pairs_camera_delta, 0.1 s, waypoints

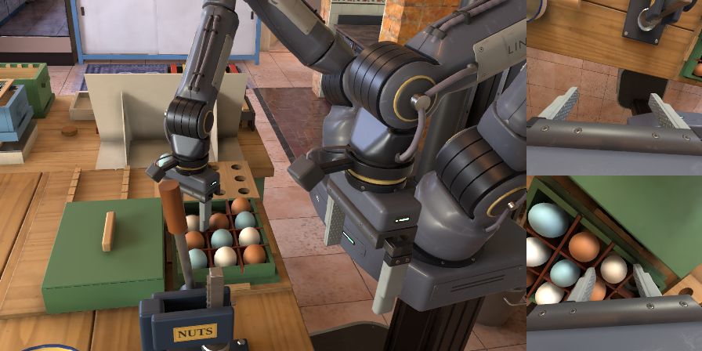R -148 89 966, -6 86 50, -83 -32 45, 58. L 110 107 553, -6 86 50, -33 -49 81, 110. Base. Camera 631, 6 -86 -50

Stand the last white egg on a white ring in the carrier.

R: position x=+0 y=-19 z=-8 rotation rx=+0.1 ry=+0.1 rz=+0.1 | L: position x=+0 y=+0 z=+0 rotation rx=+0.0 ry=+0.0 rz=+0.0 | base forward=+0 left=+0 turn_left=+0.0
